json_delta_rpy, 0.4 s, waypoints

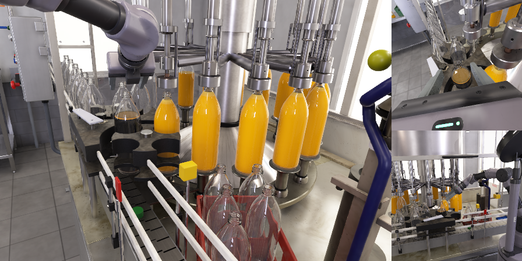R 488 419 459, 13 80 -59, 99 -16 0, 70. Camera 259 -340 636, 49 79 -38, 86 -51 4

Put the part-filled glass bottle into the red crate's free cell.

{"arm": {"position": {"x": 4.5, "y": 19.3, "z": -13.9}, "rotation": {"roll": 0.2, "pitch": 0.1, "yaw": 0.0}, "grip": 0.44}}
